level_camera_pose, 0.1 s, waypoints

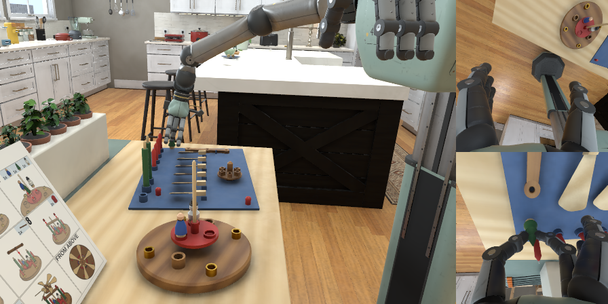R -199 427 1347, -21 97 -8, 14 -5 -99, 7, tips 0 -14 143, 23 85 142, 0 11 145, -23 86 141. L 153 14 439, 0 100 0, -27 0 96, 126, tips 0 76 145, 23 -74 147, 0 -74 147, -23 -74 147. Base. Camera 493, 1 34 94, 100 -3 0
R450607587479597492514495401007t500500500i500500500m500500500r500500500 L538504360500600500473500596126t500500500i500500500m500500500r500500500 B500500500

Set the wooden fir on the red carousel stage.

R451603586479597491514494401000t500526486i500495503m500463475r500495503 L538504359500600500473500596126
